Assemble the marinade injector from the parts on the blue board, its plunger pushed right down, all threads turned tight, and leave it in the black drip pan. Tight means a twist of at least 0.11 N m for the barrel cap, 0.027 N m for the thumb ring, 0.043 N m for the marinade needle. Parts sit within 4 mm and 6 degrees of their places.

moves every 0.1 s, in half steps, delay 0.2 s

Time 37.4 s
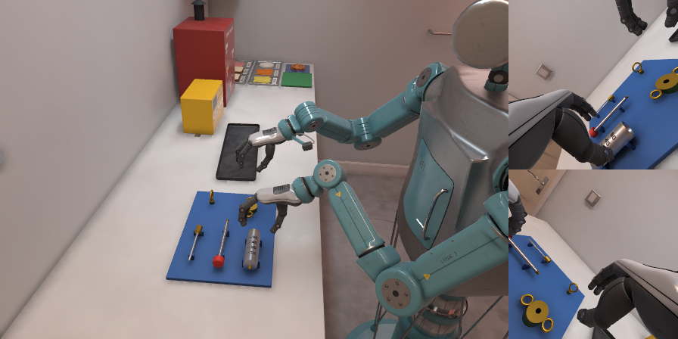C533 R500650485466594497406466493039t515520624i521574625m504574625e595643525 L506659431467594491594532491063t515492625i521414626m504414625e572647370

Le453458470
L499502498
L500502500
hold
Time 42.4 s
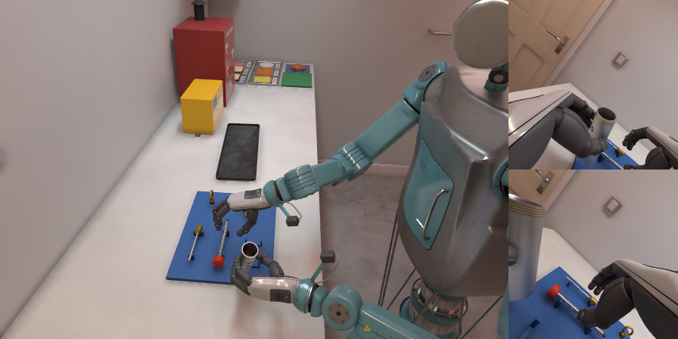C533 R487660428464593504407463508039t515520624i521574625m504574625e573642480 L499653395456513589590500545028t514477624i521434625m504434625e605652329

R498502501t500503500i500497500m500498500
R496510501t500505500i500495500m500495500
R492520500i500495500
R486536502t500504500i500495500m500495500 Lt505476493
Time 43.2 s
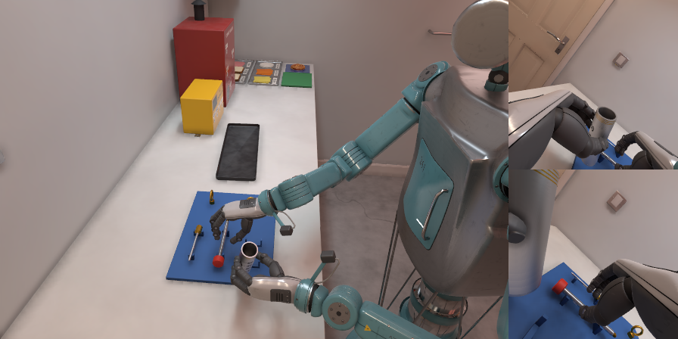C533 R484669428464593503407464508025t516526624i521566626m504566625e573642480 L499653395456513589589500545028t516477624i521433626m504435625e605652329

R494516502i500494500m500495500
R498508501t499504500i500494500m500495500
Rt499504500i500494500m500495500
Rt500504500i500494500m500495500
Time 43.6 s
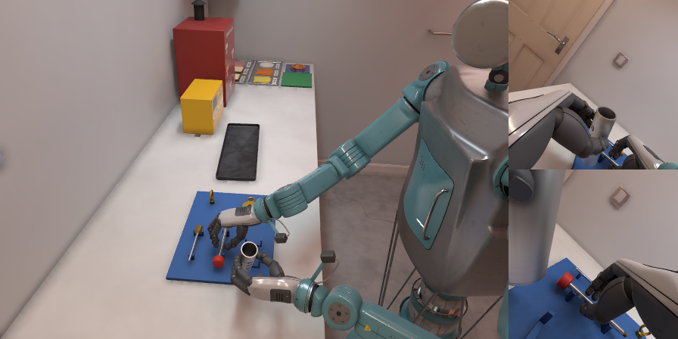C533 R482674429464593503407464508013t515530624i521558626m504559625e572641480 L499653395456513589589500545028t516477624i521433626m504434625e605652329

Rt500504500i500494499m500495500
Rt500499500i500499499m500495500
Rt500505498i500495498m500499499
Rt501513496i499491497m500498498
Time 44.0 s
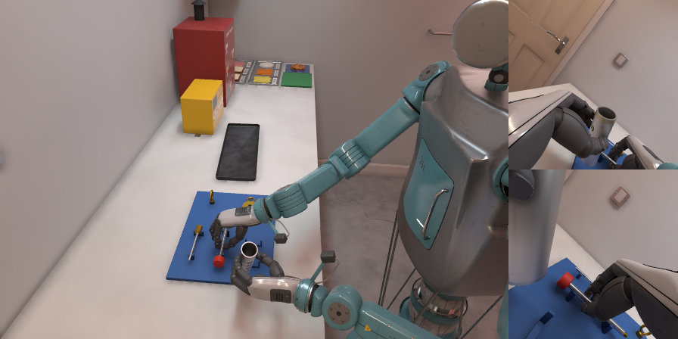C533 R482674429464593503407463508007t515532625i521554626m504555626e572641480 L499653395456513589589500545028t516477624i521433626m504434625e605652329

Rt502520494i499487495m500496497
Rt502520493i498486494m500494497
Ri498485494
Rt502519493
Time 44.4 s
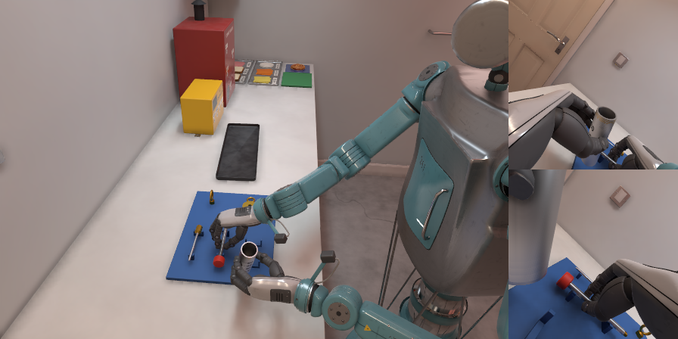C533 R482674429464593503407464508005t515534624i522553626m504554625e572641480 L499653395456513589589500545028t516477624i521433626m504434625e605652329

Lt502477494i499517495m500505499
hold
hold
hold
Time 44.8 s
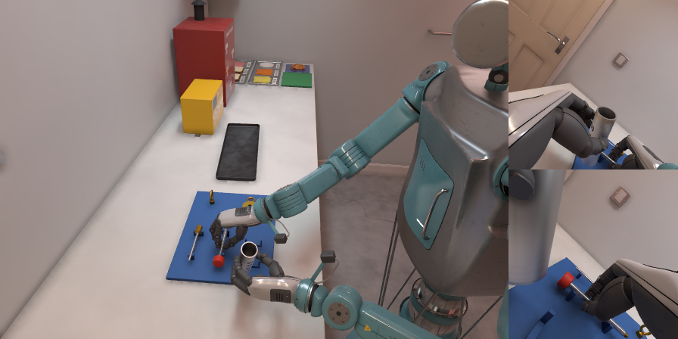C533 R482674429464593503407464508005t514534624i519553626m504554625e572641480 L499653395456513589589500545028t515477624i521433626m504434625e605652329

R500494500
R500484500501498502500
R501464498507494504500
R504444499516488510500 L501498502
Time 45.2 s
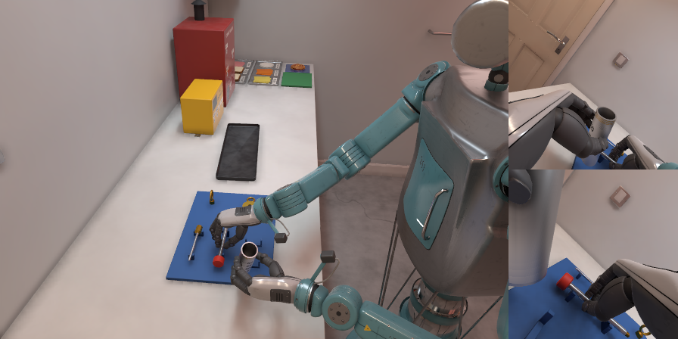C533 R482673429463593503407463508005t514534624i519553626m504554625e572641480 L499653395456513589589500545028t515477624i520433626m504434625e605652329

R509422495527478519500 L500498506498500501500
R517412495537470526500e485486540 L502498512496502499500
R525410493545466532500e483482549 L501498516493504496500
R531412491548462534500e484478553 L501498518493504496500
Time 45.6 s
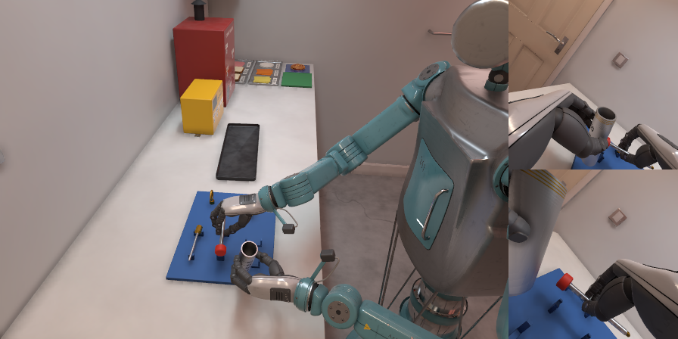C533 R483660428453588511412454491005t514534624i519553626m504554625e570639483 L499653396456514589590501545028t515477624i520433626m504434625e605652329

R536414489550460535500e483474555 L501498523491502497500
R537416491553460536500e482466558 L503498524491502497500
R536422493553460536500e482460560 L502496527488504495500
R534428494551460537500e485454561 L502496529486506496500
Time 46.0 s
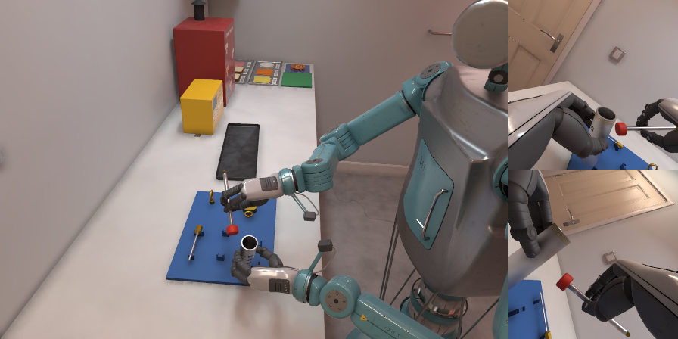C533 R490638427425562523438445444005t514534624i519553626m504554625e566633497 L499653401459521588591501542028t515477624i520433626m504434625e601651329

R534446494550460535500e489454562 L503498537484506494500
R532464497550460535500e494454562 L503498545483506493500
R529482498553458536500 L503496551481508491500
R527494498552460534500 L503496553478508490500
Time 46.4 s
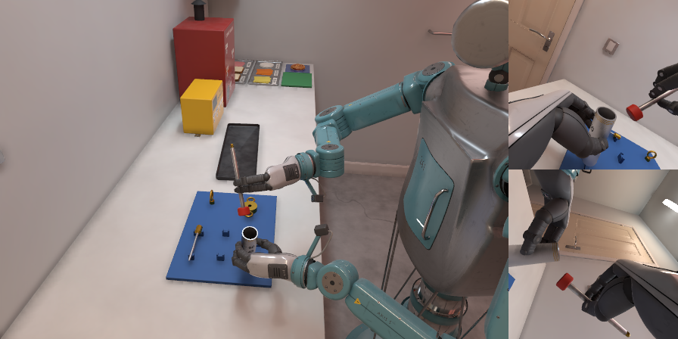C533 R496625425408534517468457415005t514534624i519553626m504554625e563626507 L500653408463531587592501539028t515477624i520433626m504434625e596650329

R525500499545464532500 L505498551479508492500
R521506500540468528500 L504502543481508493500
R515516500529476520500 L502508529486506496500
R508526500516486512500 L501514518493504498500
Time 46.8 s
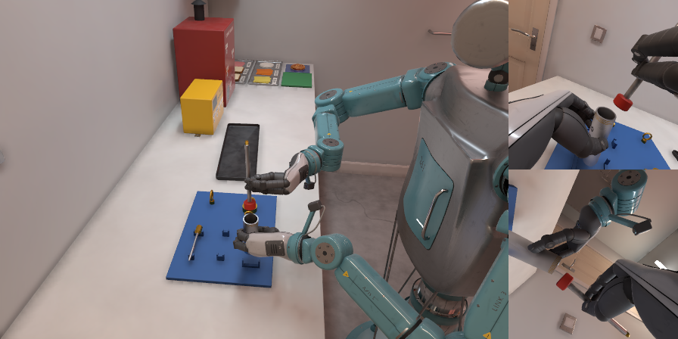C533 R501623424400507497502488401005t514534624i519553626m504554625e564617519 L501654419470547583594501533028t515477624i520433626m504434625e587648333

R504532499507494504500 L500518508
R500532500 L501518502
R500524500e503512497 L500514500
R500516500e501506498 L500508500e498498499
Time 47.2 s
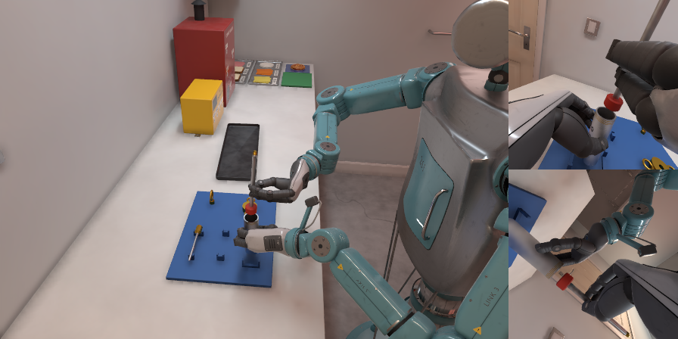C533 R503628424401500488512500401005t514534624i519553626m504554625e566616523 L501657422473551581595501531028t515477624i520433626m504434625e584648336

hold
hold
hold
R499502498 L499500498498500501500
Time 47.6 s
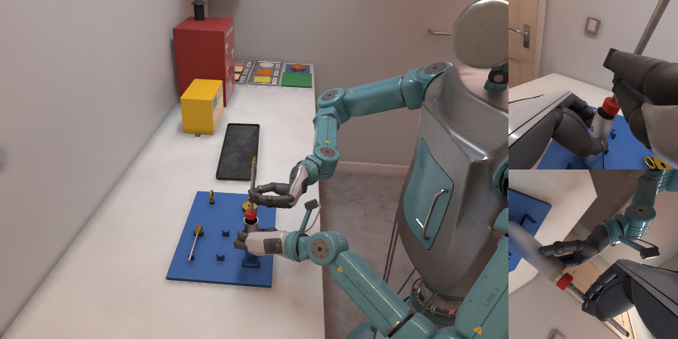C533 R503631424401500488512500401005t514534624i519553626m504554625e566618522 L501659422473551582595501531028t515477624i520433626m504434625e584648336

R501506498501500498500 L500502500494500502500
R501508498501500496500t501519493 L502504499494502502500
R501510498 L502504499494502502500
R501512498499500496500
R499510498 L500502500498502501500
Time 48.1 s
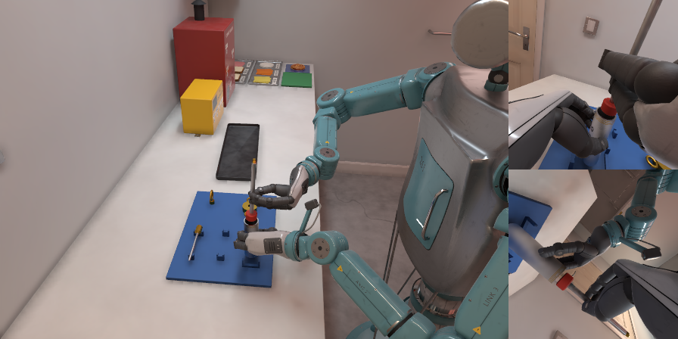C533 R503633423401502488512500401005t514534624i519553626m504554625e566619522 L501660422473553580595503530028t515477624i520433626m504434625e584648336

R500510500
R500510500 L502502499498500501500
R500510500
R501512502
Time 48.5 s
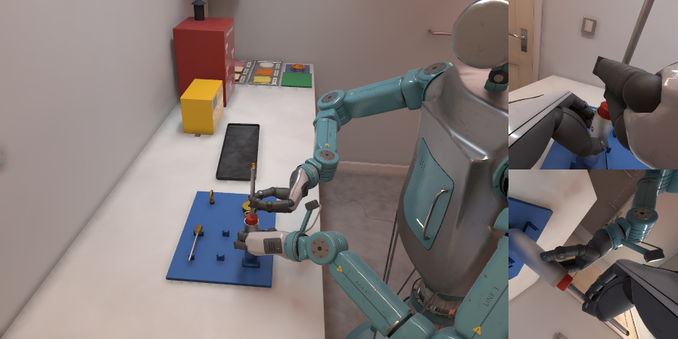C533 R503635423401503488512499401005t514534624i519553626m504554625e567620521 L501660422473554580596504529028t515477624i520433626m504434625e584648335

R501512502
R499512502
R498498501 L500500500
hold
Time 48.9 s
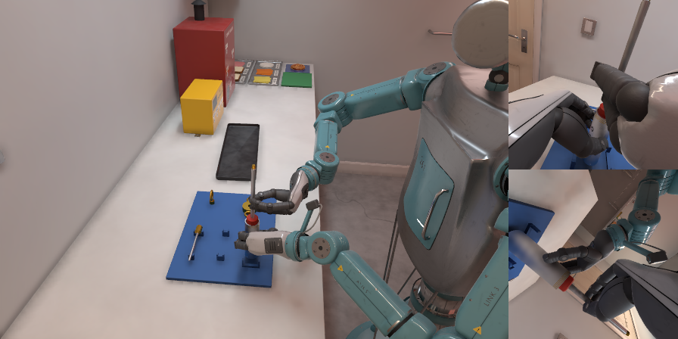C533 R503636423401502488512499401005t512535624i519553626m504554625e567621521 L501660422473555579595504530028t515477624i521433626m504434625e584648336

hold
hold
hold
R500500500t504519493
Lt502488498i500509498m500503499
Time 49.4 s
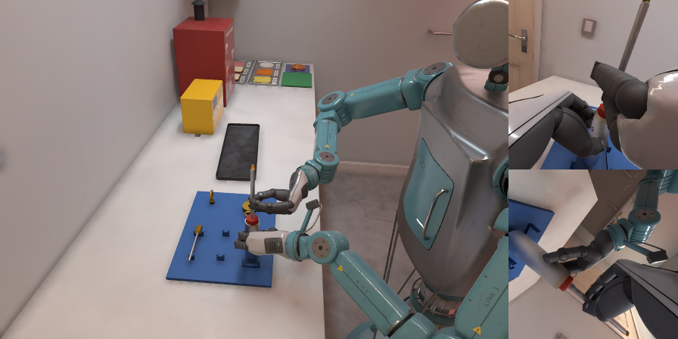C533 R503636423401503488512499401005t514534624i519553626m504554625e567620521 L501660422473555579595504530030t515479625i521432626m504434625e584648336

Lt500499500i500501500m500501500
Lt500501500i500499500m500499500
Lt500501500i500498500m500498500
Lt500501500i500498500m500497500
Lt500502500i500498500m500497500
Lt500505500i500494500m500493500
Lt500503500
Lt500500499
Lt500499500i500499499
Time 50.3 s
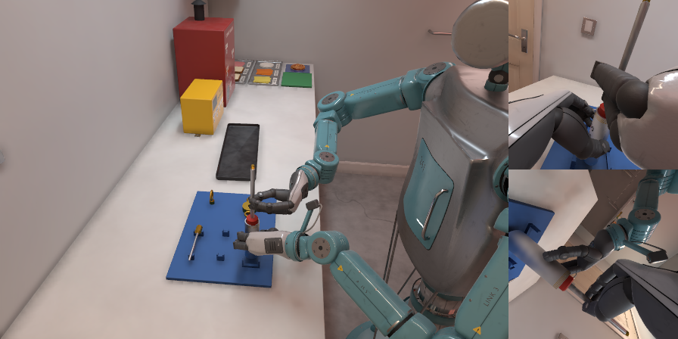C533 R503636423401503488512499401005t514534624i519553626m504554625e567620521 L501660422473555579595504530040t515482625i521427626m504428625e584648336

Lt500499500
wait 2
L500500500502500501500
L500502500509500502500
L499504498516500504500
L499504498523500506500
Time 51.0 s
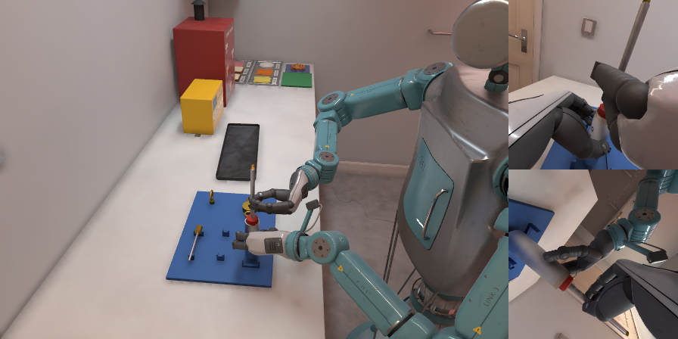C533 R503636423401503488512499401005t514534624i519553626m504554625e567620521 L501660422473554580595504530042t515482625i521425625m504425625e585648336

L500506500527498507500
L501506502530498508500
L500506500531498507500
L500508500531500507500
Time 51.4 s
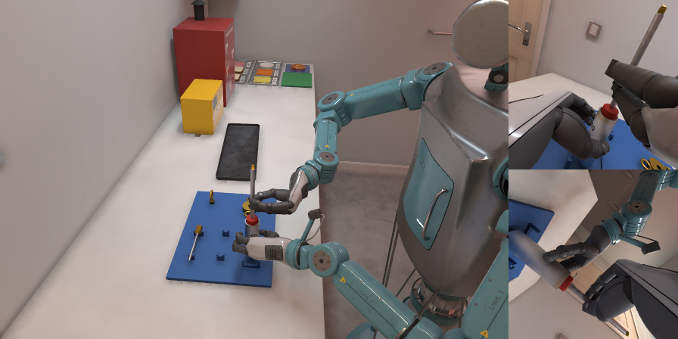C533 R503636423401503488512499401005t514534624i519553626m504554625e567620521 L501660422471541587595503531042t515482625i521425625m504425625e589651337

L500508500527500507500
L500504500522498504500
L500502500516498504500
hold
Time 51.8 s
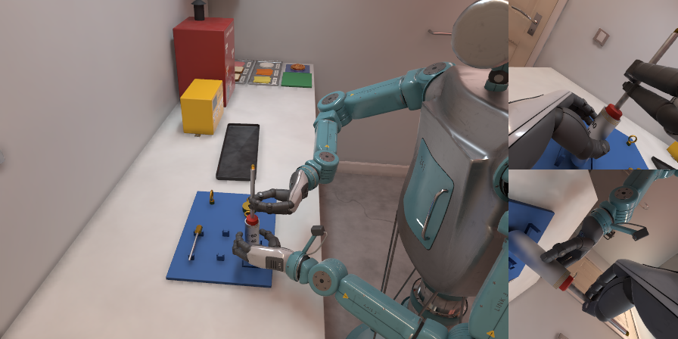C533 R503636423401503488512499401005t514534624i519553626m504554625e567620521 L501661422469519593595501531042t515482625i521425625m504425625e596655341

L500502500502500501500
L500500500
hold
hold
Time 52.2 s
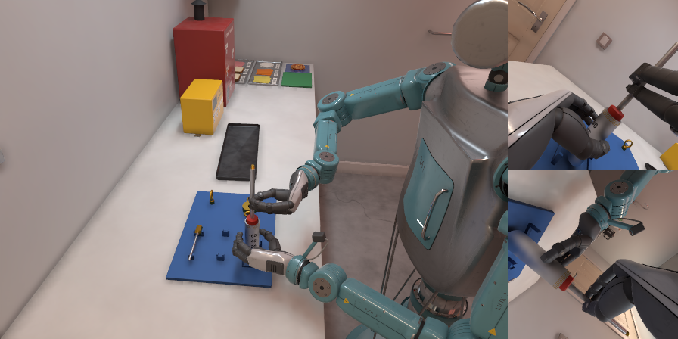C533 R503636423401503488512499401005t514534624i519553626m504554625e567620521 L501661422468512594595501532042t515482625i521425625m504425625e598656344

Lt500495500i500504500m500505500
L500498500
Lt500495500i500504500m500505500
Lt500501500i500504500m500505500
Lt500501500i500504500m500501500
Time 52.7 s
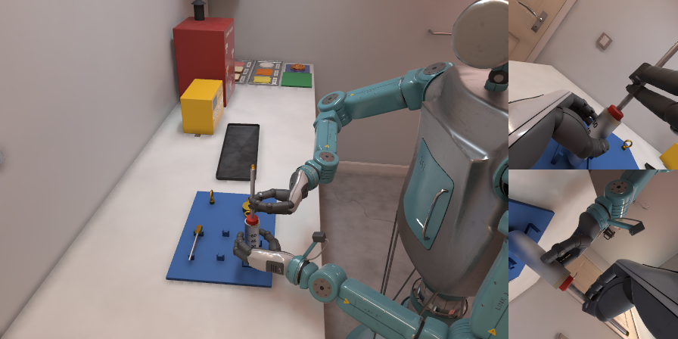C533 R503636423401503488512499401005t514534624i519553626m504554625e567620521 L501661422468512594595501532035t515479625i521428625m504429625e598656344

Li500504500
Li500502500
Lt501490498i500504499m500504499
Lt502481496i500509498m500507498
Lt502476493i500513496m500509497
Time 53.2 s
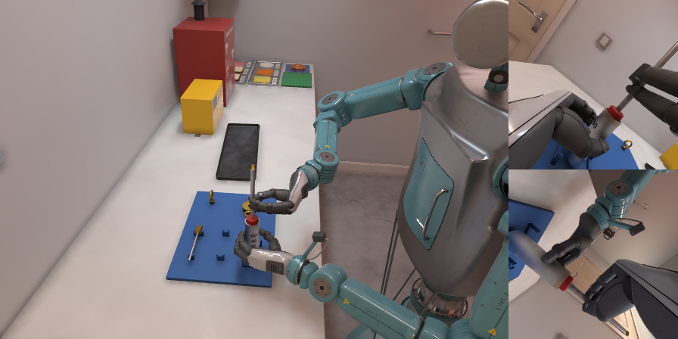C533 R503636423401503488512499401005t514534624i519553626m504554625e567620521 L501661422468512594595501532030t515477624i521432625m504432625e598656344

Lt502477494
Li499514496m501509497
Rt503514495i500488495m500496498
R501500502500498500500t501505499i501496499m500499500
R501500502500496500500t500499500i500501500m500501500
R501500502500494500500t500499500i500502500m500502500
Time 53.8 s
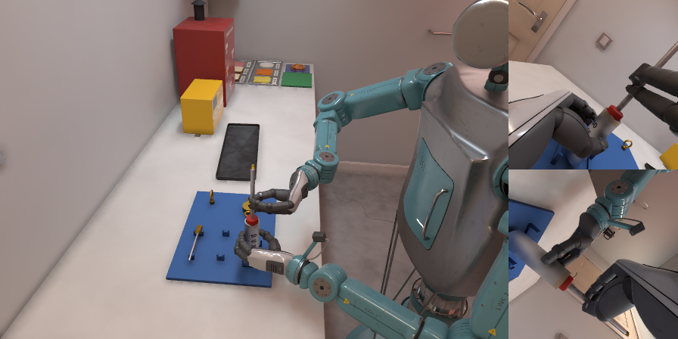C533 R503636423401503488512499401005t513534624i519553626m503554625e567620521 L501661422468512594595501532029t515477624i521433625m504432625e598656344

R502498501502492499500t500499500i499502500m500502500
R507496502t500498500i499502500m500502500
R513490500498500499500t500495500i500506500m500507500
R515480500491512492500t501490500i501513499m500512500
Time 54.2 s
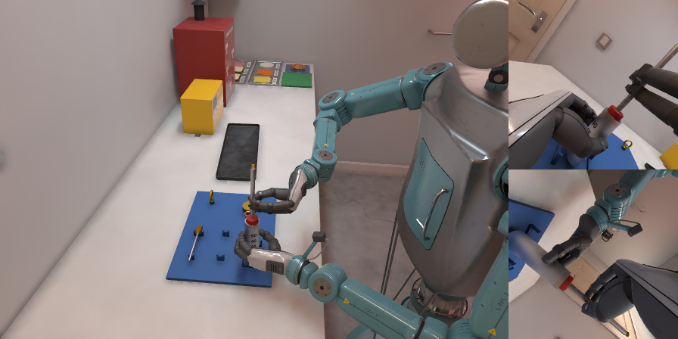C533 R503636423401503483517500401010t513532624i519556626m503557625e568619523 L501661422468512594595501532029t515477624i521433625m505432625e598656344

R514472498485522484500t501486500i501516499m501514500
R507466496476528470500t501484500i501518499m501515500
R501460496467532460500t501483500i501518500m500517500
R497456497461536453500t501482500i501518500m500518500e473494458
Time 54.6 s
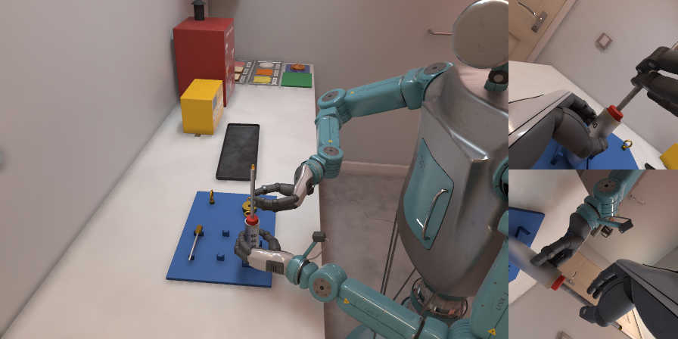C533 R506632423401509491508493401030t514523624i520568625m504568625e567619522 L501661422468512594595501532029t515477624i521433625m505432625e598656344

R493456498458538450500i501513500m500514500e471492452
R491454497456538451500t500494500
R491456498456538451500t500499500
R490466501457538448500t500501500
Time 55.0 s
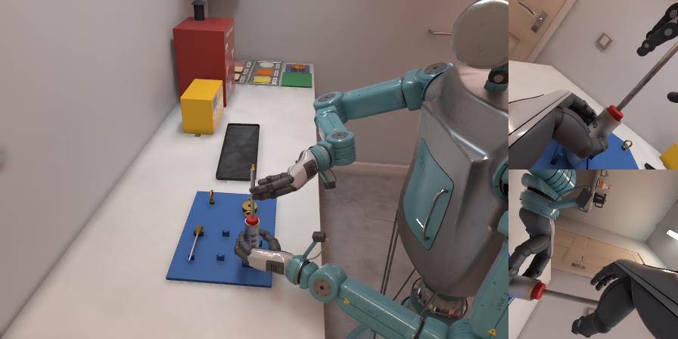C533 R506624423409541509477469408073t515502625i521590625m504589626e561618514 L501661422468512594595501532029t515477624i521433625m505432625e598657344

R488476502457538448500
R488490502456538451500
R488500502456538451500e493506456
R489506503461536453500
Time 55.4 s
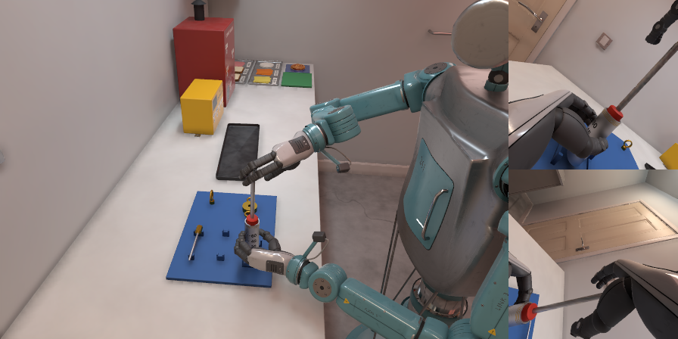C533 R504618424435575512439459432076t515501624i521592625m504592625e557618502 L501661422468512594595501532029t515477624i521433625m505432625e598657344

R489508505465532458500
R493508504474524468500e498498486
R494506502484514480500e492484502
R496502501491508492500
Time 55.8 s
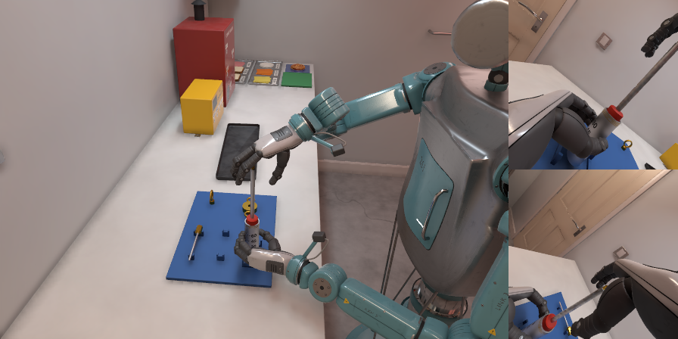C533 R503620424467595499412469463076t515501624i521592625m504592625e556619494 L501661422468512594595501532029t515477624i521433625m505432625e598657344

hold
hold
R502510499502498499500
R502520499 L500502500
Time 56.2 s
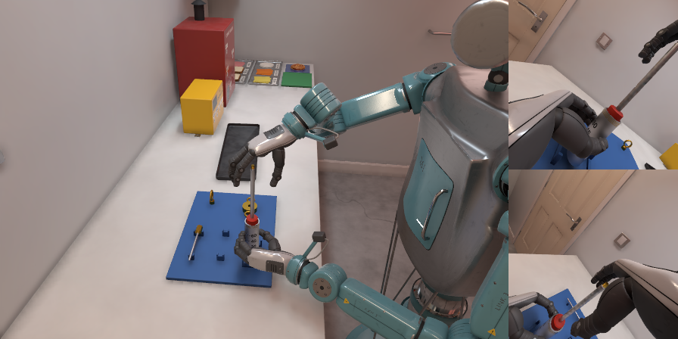C533 R503621424476597493407475472076t515501624i521592625m504592625e555618494 L501661422468512594595501532029t515477624i521433625m505432625e598657344

R502532501501500498500
R502540501501500498500 L500504500499500498500
R501536502501500498500
R500530500 L500504500
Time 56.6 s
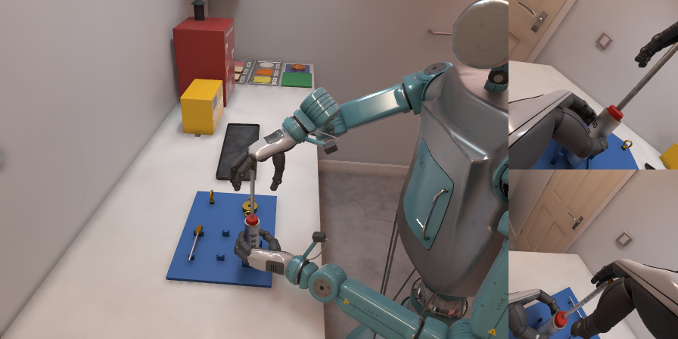C533 R503626424477597494407477472076t515501624i521592625m504592625e557621495 L501661422468512594595501532029t515477624i521433625m505432625e598657344

R500528500
R502534501
R501542502
R501546502m500501500
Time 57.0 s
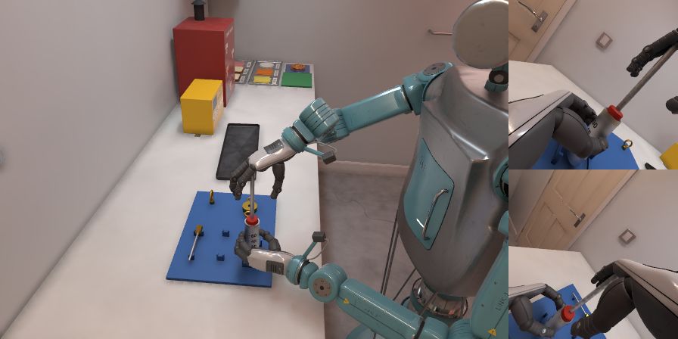C533 R504631424477597494407477472076t515501624i521592625m504592625e559624496 L501661422468512594595501532029t515477624i521433625m505432625e598656344

R500550500e513516509
R500554500e513516509
R499558502
R499560502
